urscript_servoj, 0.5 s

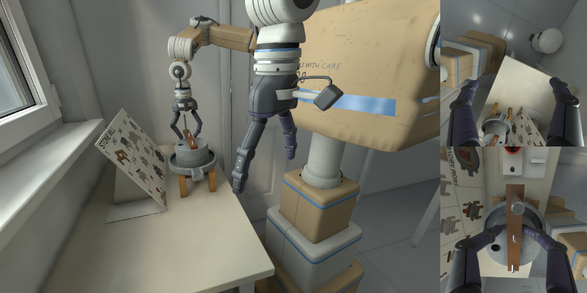R joints 112 46 -123 109 -68 10 -22, 371 -331 185, 0 3 -100, -99 14 1, 38, tips 0 -28 145, 0 26 145. L joints 124 17 -112 105 -70 28 14, 369 159 297, 0 0 -100, 95 30 0, 126, tips 0 73 146, 0 -72 147. Torso joints 577. Base. Camera 560 390 469, -37 -83 -42, -91 42 -3
servoj([1.9620, 0.8011, -2.1531, 1.8976, -1.1818, 0.1680, -0.3782]) # right
rq_move(178) # right
set_thumb([0.000, -0.028, 0.145]) # right
set_index([0.000, 0.026, 0.145]) # right
servoj([2.1701, 0.3000, -1.9569, 1.8379, -1.2293, 0.4908, 0.2477]) # left
rq_move(0) # left
set_thumb([0.000, 0.073, 0.146]) # left
set_index([0.000, -0.072, 0.147]) # left
set_torso([0.577])
set_base([0.000, 0.000, 0.0000])

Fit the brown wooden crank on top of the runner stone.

servoj([2.0062, 0.8081, -2.1350, 1.9112, -1.2213, 0.2071, -0.3723]) # right
rq_move(255) # right
set_thumb([0.000, -0.006, 0.138]) # right
set_index([0.000, -0.006, 0.132]) # right
servoj([2.1710, 0.3011, -1.9560, 1.8402, -1.2295, 0.4907, 0.2494]) # left
set_thumb([0.000, 0.074, 0.146]) # left
set_index([0.000, -0.073, 0.147]) # left
set_base([0.000, 0.000, 0.0001])
